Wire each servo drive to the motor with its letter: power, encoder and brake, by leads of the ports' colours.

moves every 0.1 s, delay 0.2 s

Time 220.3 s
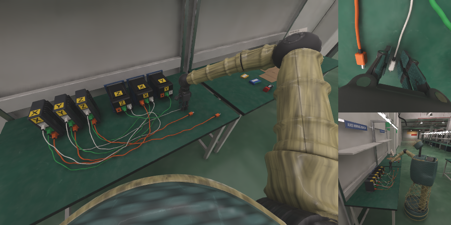C547 R524664419503600500463501593026e603540358 E492547

hold
hold
hold
hold
R498491500
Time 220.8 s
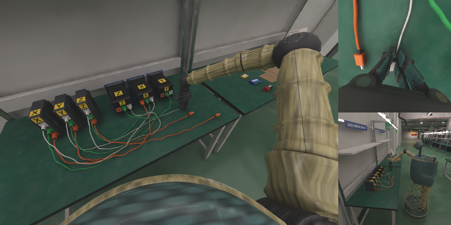C546 R524664419502600501463500593011e603540358 E492547

R497480501500498500500e503492496
R496475502500488500500e506493495
R497479501500477500500e506496496
R497483502500472500500e505498497
R497485502500470500500e506500497
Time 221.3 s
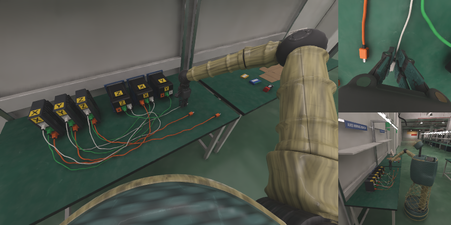C546 R523656420502600501446500584011e605537356 E492547

R497486502500469500500e505501498
R497486502500469500500e505501498
R496487502500469500500e504500498
R496487503500468500500e503502499
R495487503500468500500e502503500
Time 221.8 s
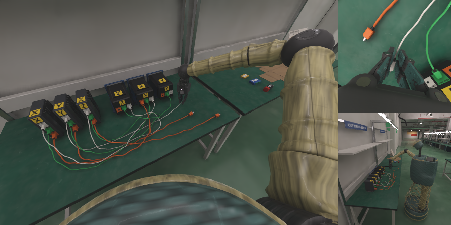C547 R522648421501600502408500540011e608537355 E492547

R494488504500469500500e500502501
R492490505500469500500e498503502
R491493506500469499500e495505504
R489497508500469499500e492507506
R487501510500471500500e490510508
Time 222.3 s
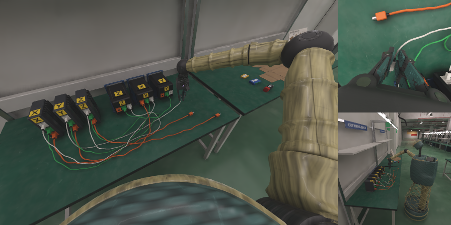C546 R518642424500600502402500481011e607539355 E492547

R484510517500481500500
R484517523500492500500
R487521519
R492518513
R496510508
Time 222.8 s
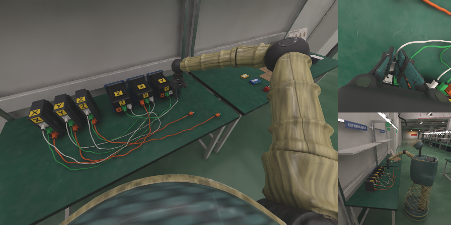C547 R510648433500600501412500452011e598546361 E492547

R498503505
R497500504e499504501
R497499503
hold
hold
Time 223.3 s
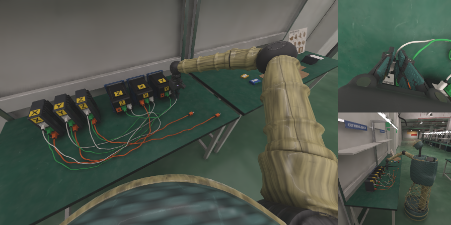C547 R509651436500600502412500453011e595548363 E492547

R500499500
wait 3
R498499501
R497499503
R496499505
R497500505
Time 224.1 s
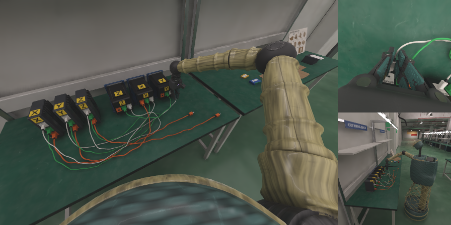C546 R508651437499600502412500453011e594548364 E492547

R497500504
R497500505
R497499505
R497500504
R497500504
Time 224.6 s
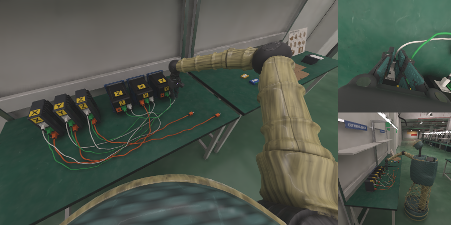C547 R507651440500600502412500453011e591549365 E492547

R496499506
R496500507
R496500508
R495500509
R495500510
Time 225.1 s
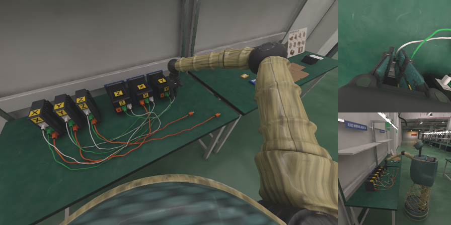C546 R505651442500600501412500453011e588550366 E492547

R495500510
R494500512
R499501501501500500500
R500500501502500501500
R499500501
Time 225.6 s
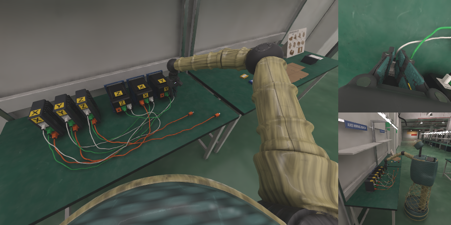C546 R505651443501600499412500452012e587550367 E492547

R498500501
R499500501
hold
hold
R500499500502500501500
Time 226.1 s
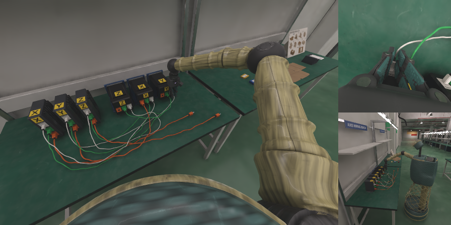C546 R505651442500600500412500453011e588549366 E492547

R501499499
hold
hold
R500499499
R500500500500501500510
hold
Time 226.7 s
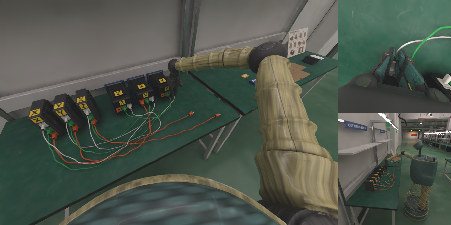C547 R505651442499600502412500452011e589549365 E492547

hold
R499500500
R498500500
hold
hold
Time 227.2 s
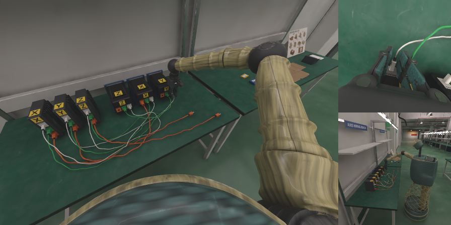C547 R505651442499600502412500453022e588549366 E492547

hold
R503490493
R507481486500500500538e516487492
R513474479500503500500e524483488
R517475474500507500500e527480485
R518480474500516500500e526479484
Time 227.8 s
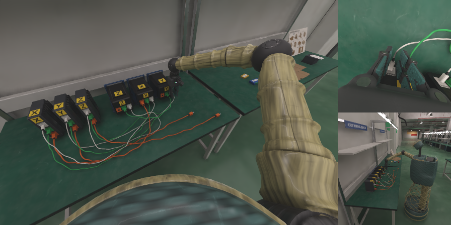C547 R507646438499600502411500454026e595544362 E492547

R519487475500526500500e523482485
R520493477499530500500e521486486
R521497477499530500500e520488486
R522501477500530500500e520489486
R522504477500530500500e520491486
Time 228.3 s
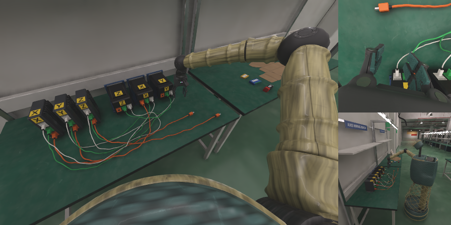C546 R518638425500600503400500493060e608535354 E492547

R520508478500529500500e516493488
R519512479499529500500e514495490
R517515481499530500500e512497492
R517517482500530500500e511499493
R516519482500530499500e509500494
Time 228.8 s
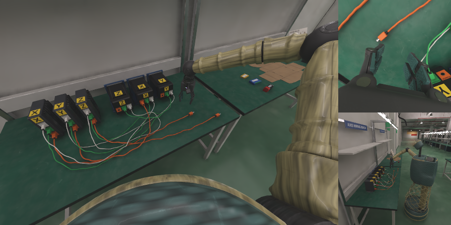C547 R530642412501600502412500548060e617531347 E492547

R516520483500528500500e508502495
R512519487500519500500e506503497
R509515490499510500500e504504499
R505508494499504500500e503503499
R501502498500501500500
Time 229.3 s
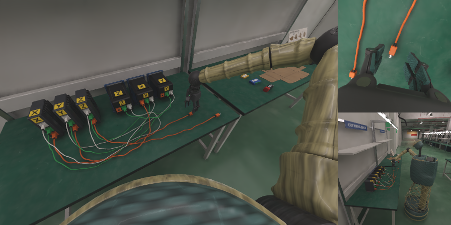C546 R537653404502600502443500582060e621532345 E492547

hold
hold
hold
R493504497500501500473
R487509495
R487514495500501499500
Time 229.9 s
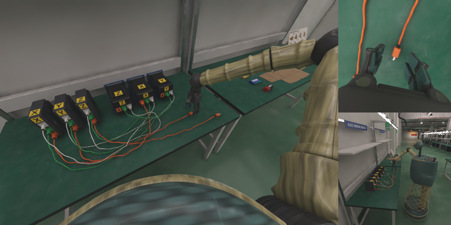C547 R538654403502600501446500584060e620532345 E492547

R489516496500502500500e491507509
R493516497e495509507
R497515497e495508506
R498511499e496505504
R498506500e498503502
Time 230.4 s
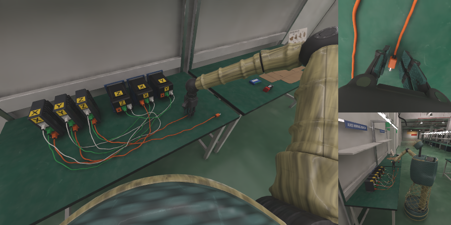C546 R533663401502600501448500585033e615536350 E492547

Re499502501
R500503499500500500490
R500503499500500499490
R500503499500500499490
R500503499500500500477
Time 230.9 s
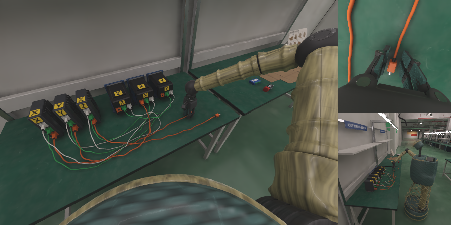C546 R532664401502600501448500585029e615536350 E492547

hold
R501503498
hold
hold
R497492500
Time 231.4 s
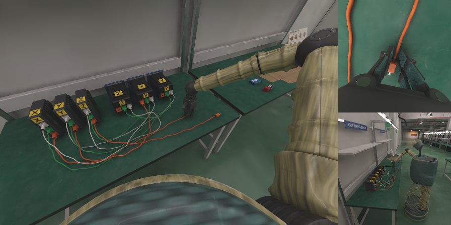C546 R532664401502600502448500585017e615536350 E492547

R493481502500498499500e499492498
R489471505500490500500e500489496
R487469506500481500500e499490497
R485472507500475500500e497493499
R484476508500471500500e495496501
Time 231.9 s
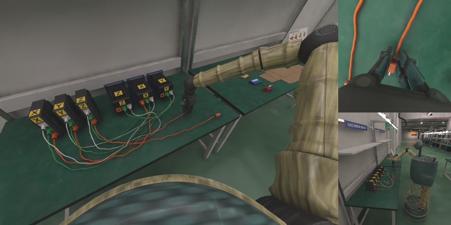C546 R528654403502600502435500576017e615532349 E492547

R482480509500470500500e493498503
R480482510500470500500e489500506
R477487510500470500500e487502508
R476491511500470500500e487505509
R475495512500470500500e484507511
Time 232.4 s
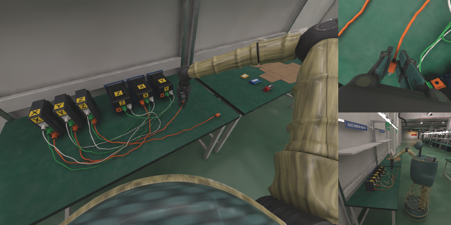C546 R518643408501600503404500529017e610531351 E492547

R475497512500470500500e484508511
R475499512500471500500e483509511
R474501513501471501500e481510512
R473503515501473501500e478511513
R473506517500478500500e477513513
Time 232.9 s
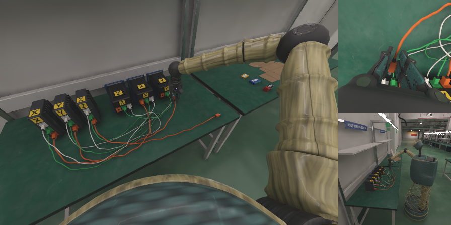C547 R504642415499600503404500473017e600535358 E492547

R477512519500487500500
R482518520
R489520516
R494517511
R497510506
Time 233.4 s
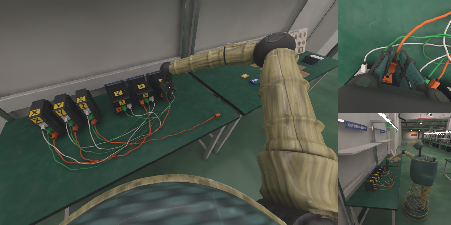C547 R493649424499600502412500453017e587543364 E492547

R498502505e498505502
R498499504
R498500504
hold
hold
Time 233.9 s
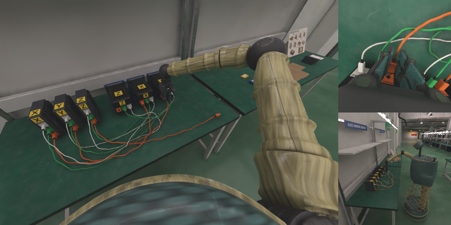C547 R491652428498600502412500453017e585546366 E492547

hold
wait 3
R499499500
R498499502
R497499504
R497500504
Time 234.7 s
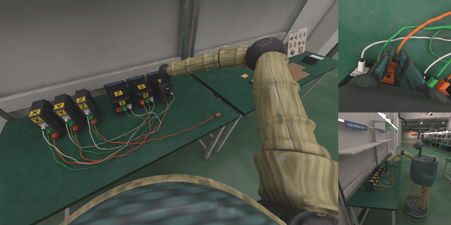C546 R491652428498600502412500453017e584546366 E492547

R497500504
R497500505
R497499505
R497499505
R497500506
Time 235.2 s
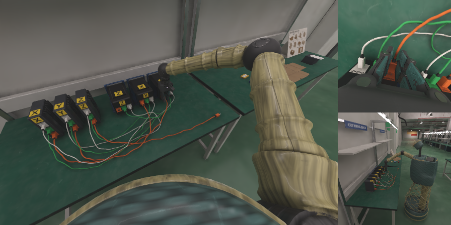C546 R490652431498600502412500453017e582547367 E492547

R497500506
R497500506
R496500508
R495500508
R495500508e496505502
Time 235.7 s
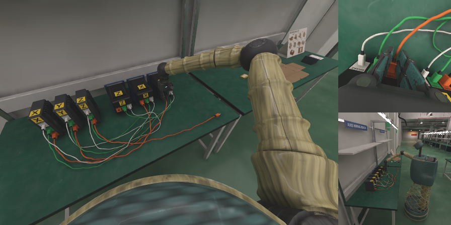C546 R488652433499600502412500453017e580547368 E492547

R494500510
R494500512
R499501501501500500500
hold
R499501501502500501500
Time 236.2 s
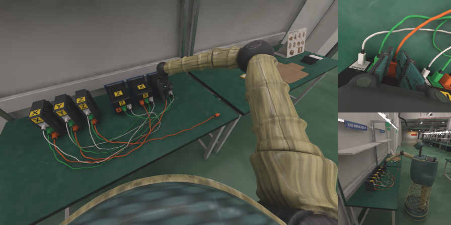C546 R488652433500600500412500453017e579548368 E492547

hold
R499500502
hold
R499500501502500501500
R500499500
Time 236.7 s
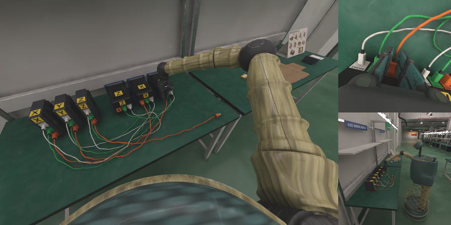C546 R489652433499600501412500453017e580548368 E492547

R500499499
hold
hold
R500499499500500500510
hold
hold
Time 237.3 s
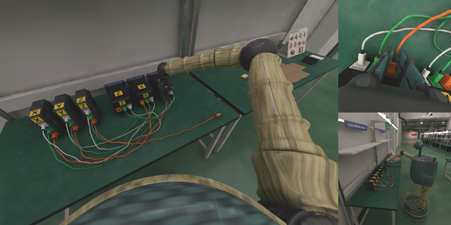C547 R489652433499600502412500453018e580547367 E492547

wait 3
R499500500
hold
R499500500
hold
hold
R503490493
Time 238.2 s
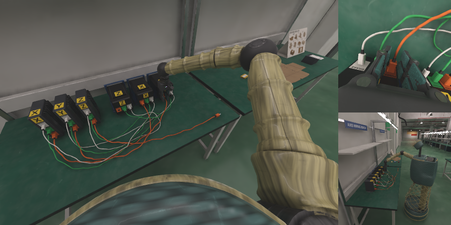C547 R489652433499600502412500453028e580547367 E492547

R508480486500501500532e516486493
R519472480501502500500e528481488
R530473477500505500500e536479483
R542479477499514500500e543480479
R552487479499524500500e547483476
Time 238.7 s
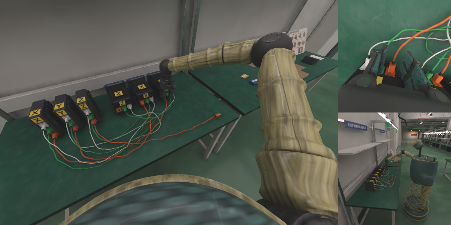C546 R497641425499600503410500456060e591539362 E492547

R558494481500529500500e548486474
R559498483500530500500e546489473
R559500484499531500500e543493473
R560500484499532499500e543496471
R560500484499531499500e543498469
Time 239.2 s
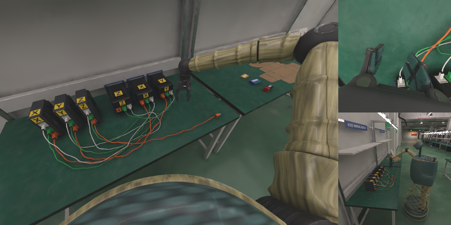C546 R527638414499600504400499507060e617532347 E492547

R560500484499531500500e542500468
R559502484499532500500e540502467
R559505484499531499500e538506467
R558511485499531499500e535510468
R554518486500531499500e531512471
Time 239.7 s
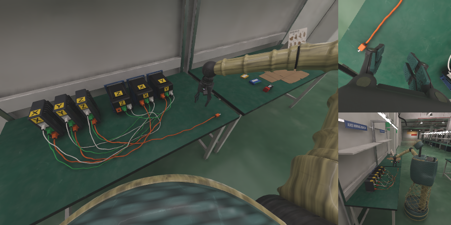C547 R560639406501600503421499562060e640533329 E492547

R548526487500527499500e527517476
R540530489499522499500
R529527492499513499500
R517518495500505499500
R508508497
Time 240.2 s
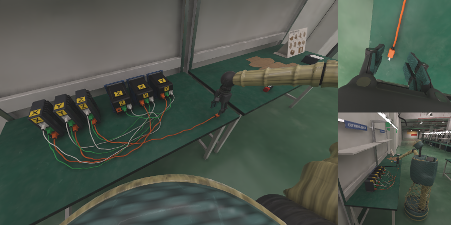C547 R584652399502600501456500590060e653541317 E492547

hold
R499499500500500500500
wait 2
R499500500
R497500500500500500473
R492504499
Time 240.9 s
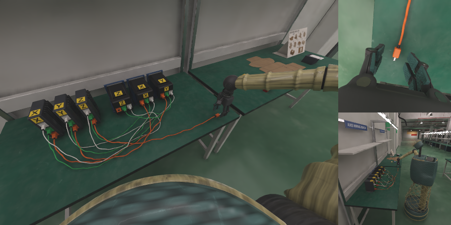C547 R586654399503600501457500590060e654542316 E492547

R487508498500499500500
R486513498
R489516498e494505510
R494516497e497508507
R497515497
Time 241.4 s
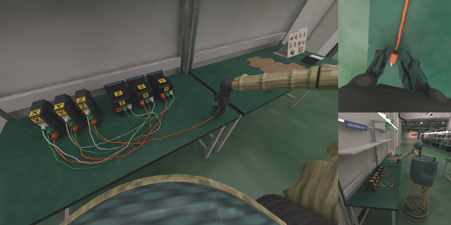C547 R581659398503600501456500590033e651542321 E492547

R497511499
R498506500
R499504499500500500490
R500504499500500500490
R500504499500500499490
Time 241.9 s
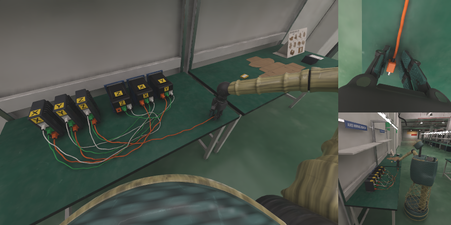C546 R580664398502600501456500590032e650544323 E492547

R500504499500500499490
R500504499500500500490
R501504499500500500491
R501504499500500500491
R501504499500500500491
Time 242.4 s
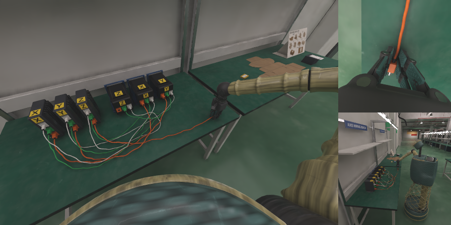C546 R579664398502600502456500590017e650544323 E492547

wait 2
R497492498
R492480498
R482463497e497486497
R471454496e493481500
R459458495e484478509
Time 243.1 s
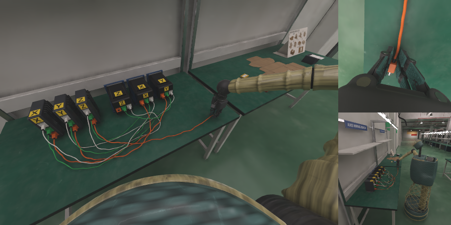C547 R575656397502600502456499590017e649540322 E492547

R448468494499499500500e475478518
R442483493499493500500e467482526
R439493492500487500500e463486530
R437498492500482500500e461490531
R436499492500478501500e459493531
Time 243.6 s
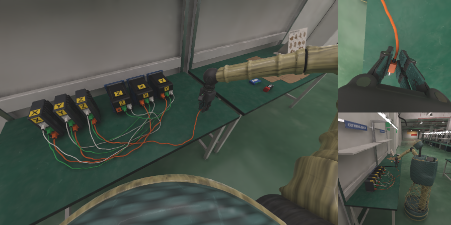C547 R548642393503600502447500585017e635529332 E492547

R437501492500477501500e457496530
R436500492500477501500e455498529
R436500492500476501500e454499527
R436499492500476501500e453499525
R437499492500476501500e452501523
